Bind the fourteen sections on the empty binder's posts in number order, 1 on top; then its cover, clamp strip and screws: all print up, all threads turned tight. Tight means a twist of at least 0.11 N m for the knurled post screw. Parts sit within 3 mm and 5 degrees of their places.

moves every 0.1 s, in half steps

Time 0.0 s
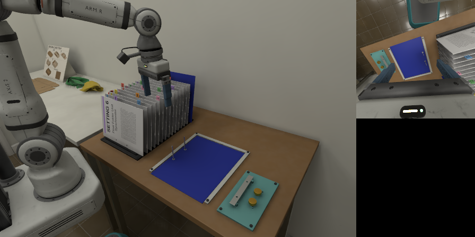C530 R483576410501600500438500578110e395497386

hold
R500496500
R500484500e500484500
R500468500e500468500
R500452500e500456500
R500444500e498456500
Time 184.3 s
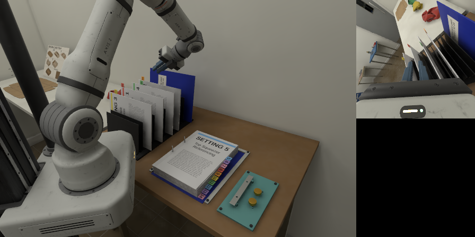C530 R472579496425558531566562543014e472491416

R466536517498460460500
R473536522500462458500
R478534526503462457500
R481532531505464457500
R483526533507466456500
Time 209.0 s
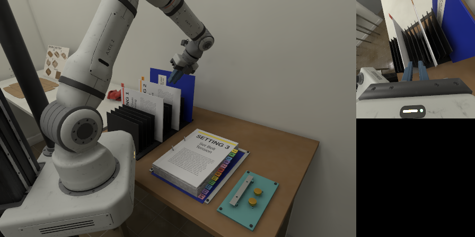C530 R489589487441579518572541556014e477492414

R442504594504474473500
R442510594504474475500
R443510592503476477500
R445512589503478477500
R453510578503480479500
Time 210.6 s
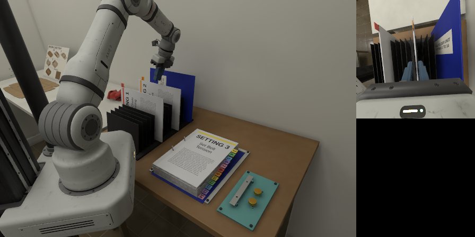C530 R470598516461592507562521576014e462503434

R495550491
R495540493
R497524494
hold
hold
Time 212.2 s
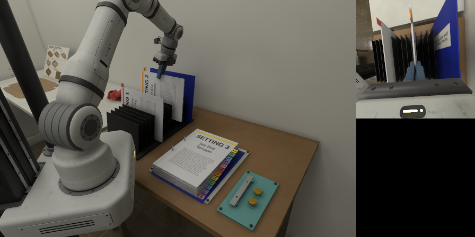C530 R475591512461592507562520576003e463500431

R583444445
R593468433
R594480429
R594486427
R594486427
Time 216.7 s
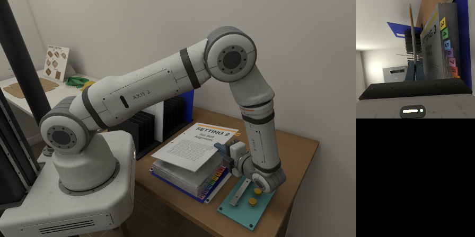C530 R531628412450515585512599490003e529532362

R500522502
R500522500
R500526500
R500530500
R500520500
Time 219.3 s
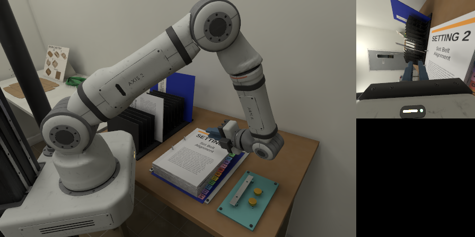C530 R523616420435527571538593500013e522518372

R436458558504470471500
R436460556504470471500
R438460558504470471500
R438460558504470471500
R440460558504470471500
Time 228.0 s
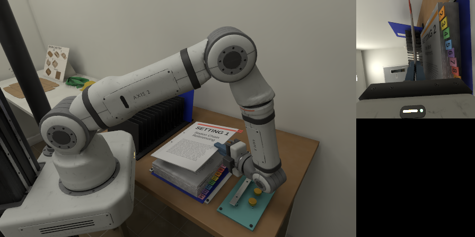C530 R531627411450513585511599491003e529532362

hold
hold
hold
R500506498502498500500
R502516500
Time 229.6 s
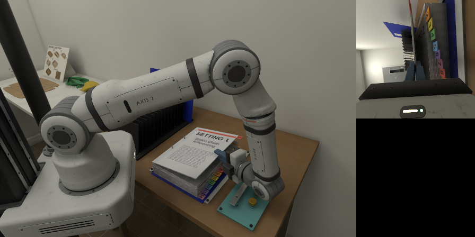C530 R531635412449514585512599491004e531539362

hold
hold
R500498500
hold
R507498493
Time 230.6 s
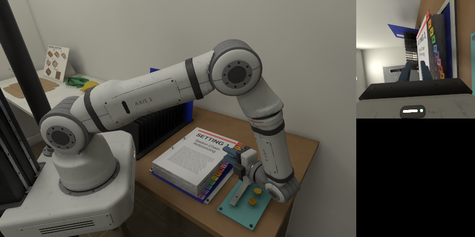C530 R538629406448514585513599492025e531538358

R481426549503484483500
R469436574505478477500
R463450585504474473500
R463454591504472473500
R463456589506472471500
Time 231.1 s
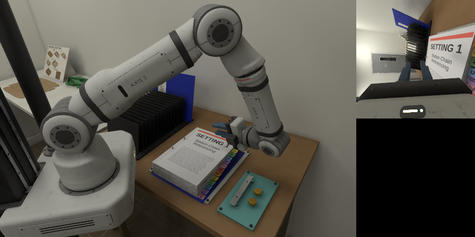C530 R530615426436524573534594500025e523521374

R463456589506472471500
R463456589506472471500
R465456588506472473500
R465456588506472473500
R467456588504472471500
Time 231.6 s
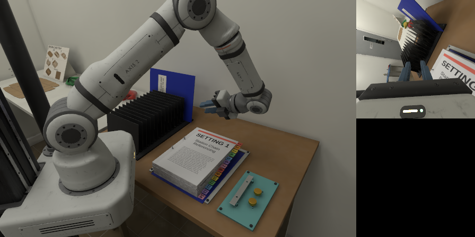C530 R522604448427538557555582515025e512510392

R467456588504474471500
R467456588506474473500
R467458588506472473500
R467458590506472471500
R467456590506472471500
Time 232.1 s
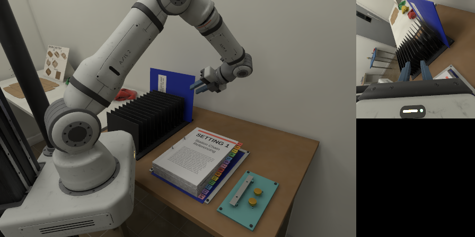C530 R513593471427554541568566533025e498502405

R469456588506474473500
R469460590504472473500
R466466594504472471500
R463472599506474471500
R459480599506474473500
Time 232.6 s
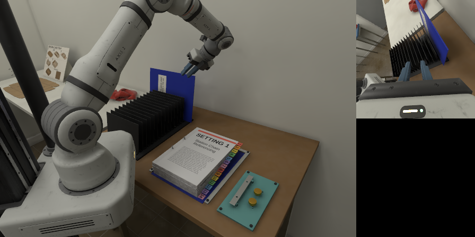C530 R505584494434570527572547552025e487501417

R457488600506476475500
R455498602505476477500
R453504602505478477500
R453510600505478477500
R452510598505478477500
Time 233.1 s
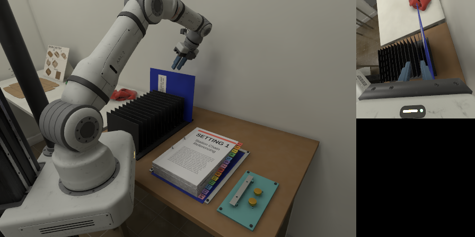C530 R493584520445582517567530568025e479510432

R454512596505480479500
R461510585503484483500
R470508565504488487500
R480504542503492491500
R491500518501496496500
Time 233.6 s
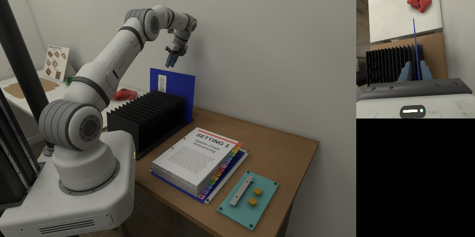C530 R485586536454588513562521576025e473524445

hold
hold
hold
hold
R500514498
R497530496
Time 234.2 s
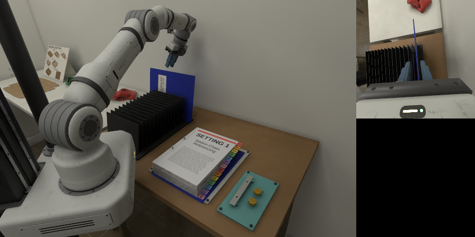C530 R485587536454588513562521576025e473525445

R495542495
R495542493
R495538493
R495532495
R497518496
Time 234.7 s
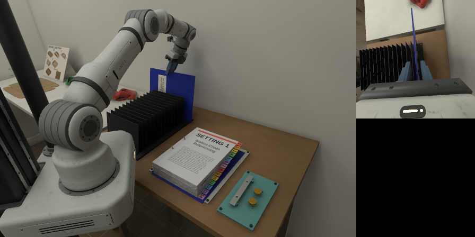C530 R484597535454588513562521576025e473525445

hold
R500500500
R500500500500500500474
hold
hold
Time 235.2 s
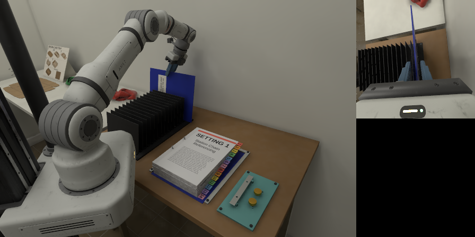C530 R484598535454588513562521576020e473525445

hold
hold
hold
hold
hold
R504476499
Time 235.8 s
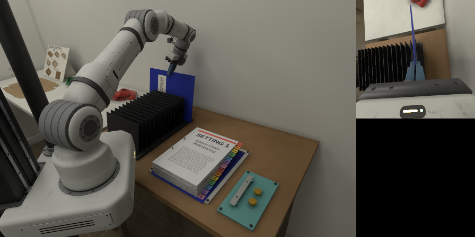C530 R484597535454588513562521576002e473525445

R510450498
R527420492
R546412481
R567424461
R581448445
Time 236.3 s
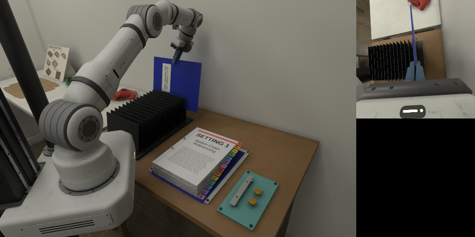C530 R495580530454588513562521576002e476521442

R591470433
R594484429
R594490427
R592492427
R592490427
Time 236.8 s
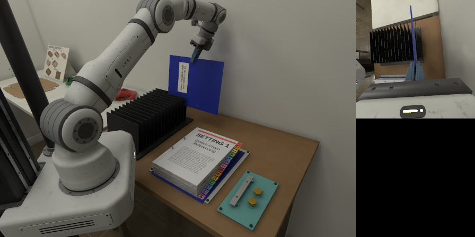C530 R518577512454588513562521576002e487517432

R592490427
R594490427
R592492427
R588492426500502502500
R579494421499506506500
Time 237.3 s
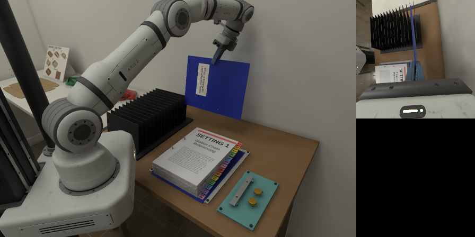C530 R541575493454588514562521575002e498519423

R552498419498514514500
R522502420497522523500
R499504425496528527500
R491504429496528527500
R489506431496528529500
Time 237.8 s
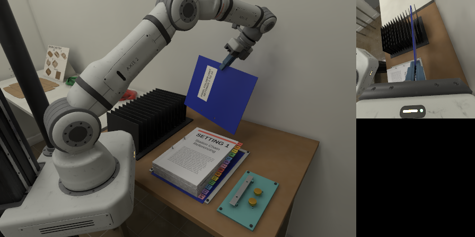C530 R544576474441577523570536561002e504513411

R490508433496528529500
R490512433496528529500
R490516433494528529500
R490520433496528529500
R492522432496528529500
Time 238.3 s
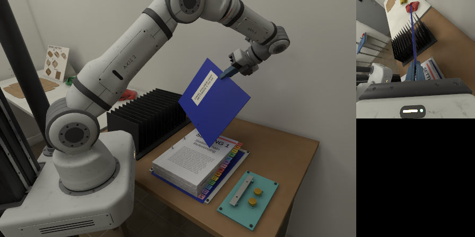C530 R542580458431561538572555542002e506507399

R492524432496528529500
R492528434494528529500
R492532434494528529500
R492536434496528529500
R494538434496528529500
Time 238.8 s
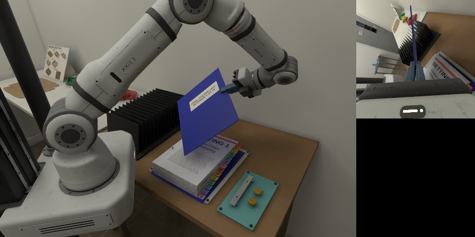C530 R540588441429545554564573523002e510506388

R494542434496528529500
R494546434496528529500
R494548434497528531500
R496552432497528531500
R496554434497528531500
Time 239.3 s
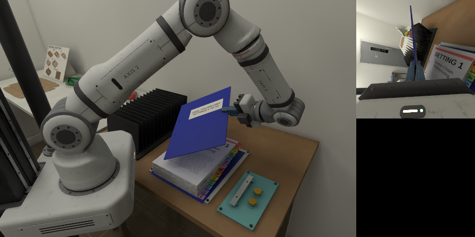C530 R539601425435530570547588506002e517511376

R496558434496528529500
R496560434496526529500
R496562436498526529500
R495562444498528529500
R494564458498528529500
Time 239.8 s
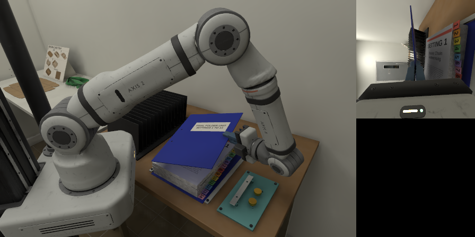C530 R538616409449517584525597495002e525523362

R490562475496524527500
R491554491497518523500
R492540501498514516500
R494524503
hold
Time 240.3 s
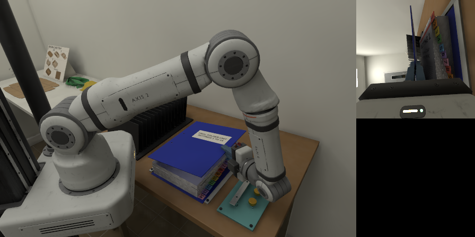C530 R536627407458512590511599491002e529533357

hold
R500496500502500502500
hold
hold
R500508500
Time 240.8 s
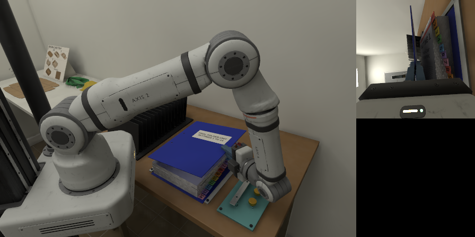C530 R537627407458512590510599492002e529533357

R500516500
R500520500502502502500
R500518500
R500518500
R500518502
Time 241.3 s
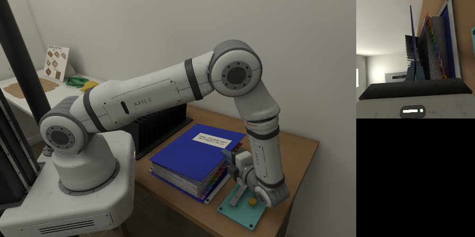C530 R537632408459510591510599493002e530538357

R500514502
hold
R500498498500500500500
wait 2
R500498500500500500526
hold
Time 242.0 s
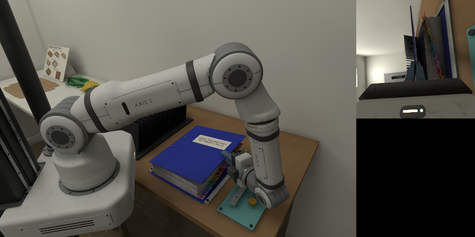C530 R537634408459512590511599492002e531539357

hold
hold
hold
hold
R505500493
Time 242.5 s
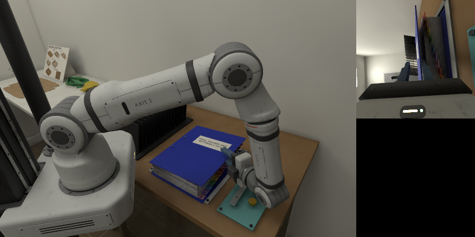C530 R537634408459511590511599492028e531539357

R518498485
R529498475
R534496472
R531486475
R523464480
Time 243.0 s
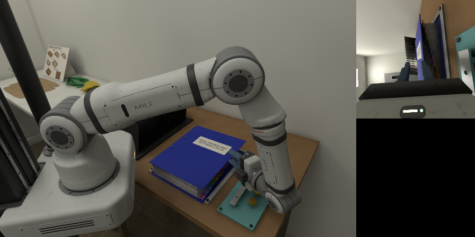C530 R543633403459511590510599492028e531540353

R514452488
R505454495
R496470501499496492500
R486490500499490480500
R476506500498480462500
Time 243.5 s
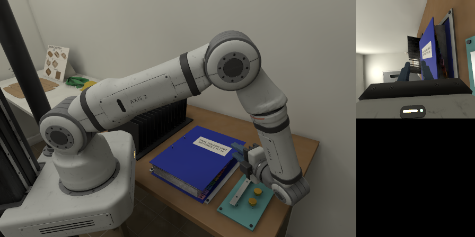C530 R544624401457515589517598492028e528532353

R467518497497472444500
R464520491498464434500
R463520485499460431500
R469520483500456433500
R475520480502452435500
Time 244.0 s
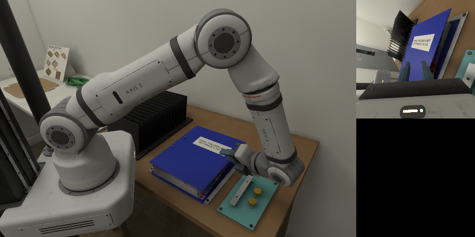C530 R536629399448542574565576504028e524522358

R478518475505448439500
R482516472505446441500
R488516472507444442500
R491516471508442444500
R495518470508440448500
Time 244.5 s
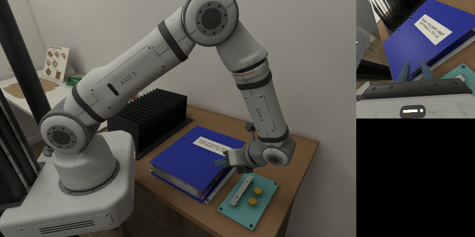C530 R532633392447567551584534543028e519512362

R499516470508438450500
R506514471509436452500
R508514472507434456500
R512514474508432458500
R514512476508432458500
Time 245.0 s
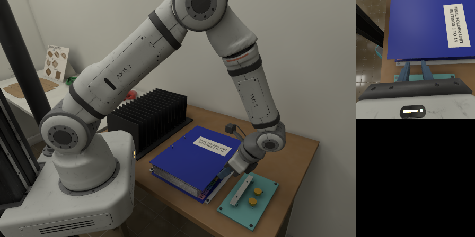C530 R533637385455585529554500584028e514506366

R519510477508430460500
R521510479506430463500
R524510482505428465500
R526508486505428467500
R527504490505428467500
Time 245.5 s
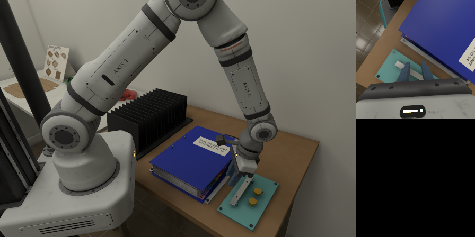C530 R539640380473596511493487599028e510502370

R529504491503428469500
R532502495501426469500
R530502499500424472500
R529500502500432474500
R523498503499448480500
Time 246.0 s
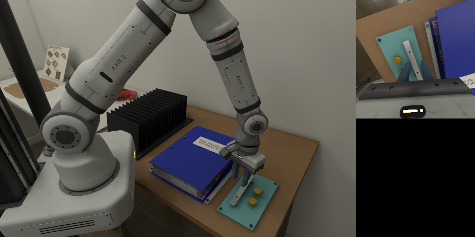C530 R546640379494600501433495575028e507499373

R514498502500466488500
R507498503499484494500
hold
hold
hold
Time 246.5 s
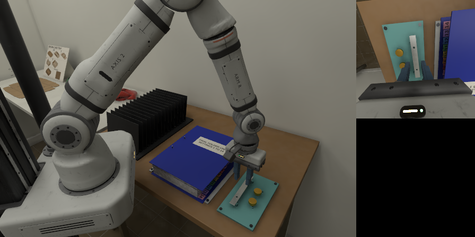C530 R548640380500600500423500563028e507498374

R502514500500500500500
R502530502500498500500
R502542502500496500500
R502542502
R502536502500498500500
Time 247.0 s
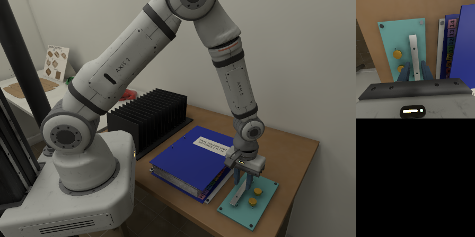C530 R548647380500600500422500562028e511503374

R500530502
R498518500
hold
hold
R500500500500500500471
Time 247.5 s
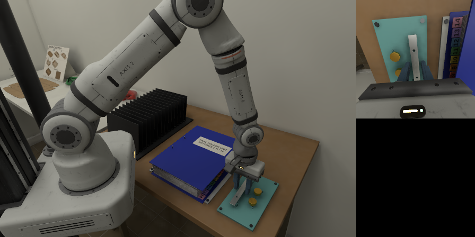C530 R548651380500600500421500562028e514507375

hold
hold
hold
hold
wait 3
R500478500
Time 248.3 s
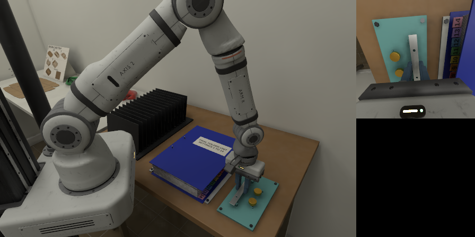C530 R548651380500600500421500562017e514507375

R498454502
R490430512
R473424524500502500500
R455438547500504500500
R437458566500504500500
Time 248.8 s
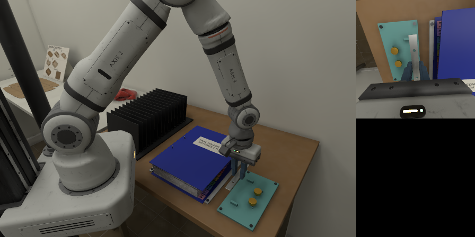C530 R544637385500600500422500563017e503495377

R427480576
R427492578
R425500578
R425500578
R425498578
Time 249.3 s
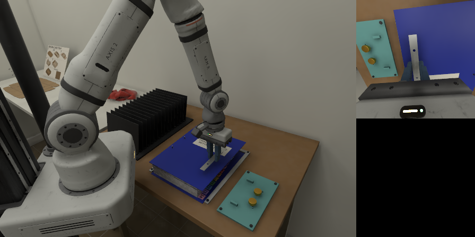C530 R526635405500600500423500563017e493490390

R425498578
R425500578
R425500578
R429498576
R434498571
